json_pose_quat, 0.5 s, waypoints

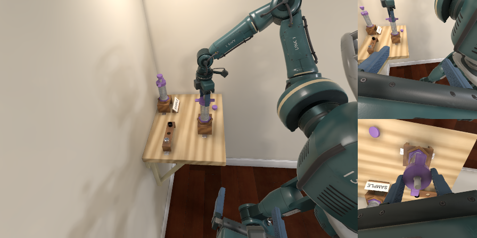R 337 -480 191, 1 -1 -100, -20 98 -1, 54. L 321 57 307, -31 -90 -30, -90 38 -20, 110. Base. Camera 440 232 751, 3 -73 -68, -99 5 -10
{"right": {"position": [0.337, -0.480, 0.191], "rotation": [0.006, -0.100, 0.995, -0.004], "gripper": 0.054}, "left": {"position": [0.321, 0.057, 0.307], "rotation": [0.443, 0.398, -0.702, 0.390], "gripper": 0.110}, "base": [0.000, 0.000, 0.000]}

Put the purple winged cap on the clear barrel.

{"right": {"position": [0.337, -0.481, 0.190], "rotation": [0.009, -0.102, 0.995, -0.009], "gripper": 0.104}, "left": {"position": [0.321, 0.056, 0.307]}}
